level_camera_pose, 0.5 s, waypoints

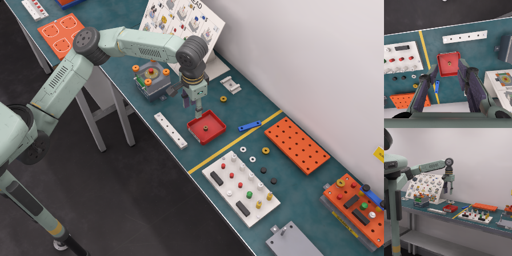R -19 964 724, 0 100 0, -49 0 87, 44. Base. Camera 1144, -2 83 56, 100 3 0
R495741431500600500451500587044 B500500500

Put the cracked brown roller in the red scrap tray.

done
